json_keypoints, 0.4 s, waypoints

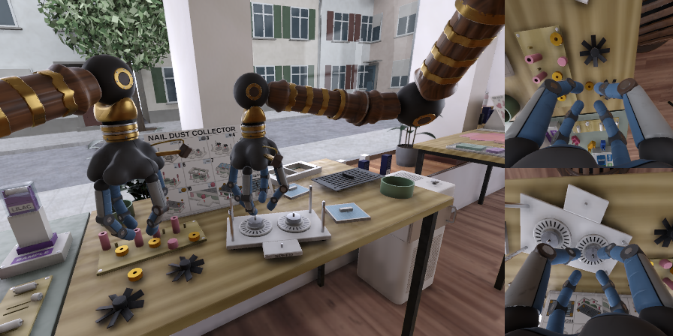R 506 -73 93, 1 -1 -100, 77 64 0, 49, tips 0 -34 179, 35 0 179, 0 34 179, -35 0 179. L 509 209 126, -1 1 -100, -83 -56 0, 36, tips 0 27 179, 28 0 179, 0 -28 179, -28 0 179. Base. Camera 8 219 378, 83 -47 -31, -51 -86 -6
{"right": {"points": [505.2, -71.6, 213.0, 479.4, -94.6, 93.0, 532.5, -50.8, 92.9], "thumb": [0.0, -34.4, 178.8], "index": [35.4, 0.0, 179.1], "middle": [0.0, 34.1, 178.8], "ring": [-35.2, -0.1, 179.2]}, "left": {"points": [510.1, 208.3, 246.0, 486.2, 193.5, 126.0, 532.7, 224.8, 126.0], "thumb": [0.0, 27.5, 179.0], "index": [28.0, 0.0, 179.2], "middle": [0.0, -28.2, 179.0], "ring": [-28.1, 0.0, 179.0]}, "base": [0.0, 0.0, 0.000]}

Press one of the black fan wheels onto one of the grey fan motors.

{"right": {"points": [488.6, -206.6, 253.7, 462.1, -229.9, 133.9, 514.6, -184.7, 133.5], "thumb": [0.0, -34.1, 178.5], "index": [35.8, 0.0, 178.8], "middle": [0.0, 34.0, 178.5], "ring": [-35.5, -0.1, 178.5]}, "left": {"points": [478.9, 143.1, 190.4, 455.5, 128.1, 70.3, 502.0, 159.9, 70.5], "thumb": [0.0, 28.2, 178.3], "index": [28.4, 0.0, 178.4], "middle": [0.0, -28.3, 178.6], "ring": [-28.2, 0.0, 178.6]}, "base": [0.1, 0.0, 0.000]}
